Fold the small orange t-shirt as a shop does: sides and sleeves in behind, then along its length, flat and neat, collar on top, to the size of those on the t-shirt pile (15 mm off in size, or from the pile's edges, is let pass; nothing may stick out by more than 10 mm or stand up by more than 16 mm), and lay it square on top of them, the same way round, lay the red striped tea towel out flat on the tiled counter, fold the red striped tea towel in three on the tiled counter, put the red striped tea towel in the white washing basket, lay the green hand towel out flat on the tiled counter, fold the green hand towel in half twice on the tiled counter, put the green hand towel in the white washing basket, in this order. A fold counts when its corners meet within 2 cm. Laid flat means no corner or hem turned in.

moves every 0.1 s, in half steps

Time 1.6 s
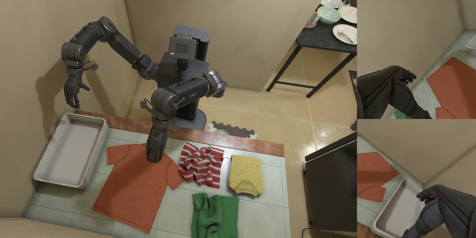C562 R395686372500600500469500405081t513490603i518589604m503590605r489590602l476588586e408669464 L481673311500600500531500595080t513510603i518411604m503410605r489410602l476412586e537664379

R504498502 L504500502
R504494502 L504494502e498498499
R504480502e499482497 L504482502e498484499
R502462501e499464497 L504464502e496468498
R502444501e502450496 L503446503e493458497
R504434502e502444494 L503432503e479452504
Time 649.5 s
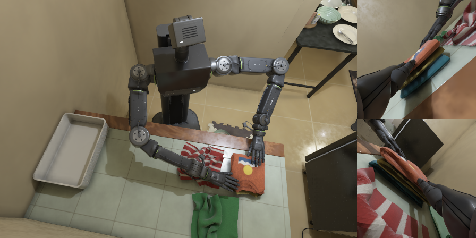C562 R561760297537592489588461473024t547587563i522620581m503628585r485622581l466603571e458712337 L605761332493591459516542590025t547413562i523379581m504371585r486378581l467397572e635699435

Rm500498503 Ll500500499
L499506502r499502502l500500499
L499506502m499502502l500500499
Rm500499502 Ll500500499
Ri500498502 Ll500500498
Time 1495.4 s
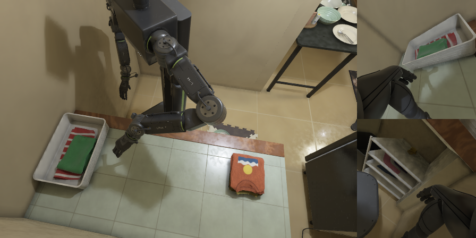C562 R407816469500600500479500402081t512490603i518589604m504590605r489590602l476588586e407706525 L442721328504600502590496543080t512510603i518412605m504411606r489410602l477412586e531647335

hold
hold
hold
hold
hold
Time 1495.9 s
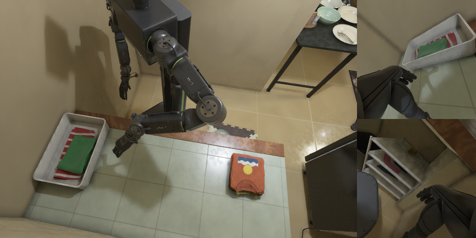C562 R407816469500600500479500402081t512490603i518589604m504590605r489590602l476588586e407706525 L442721328504600502590496543080t512510603i518412605m504411606r489410602l477412586e531647335

hold
hold
hold
hold
hold
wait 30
done
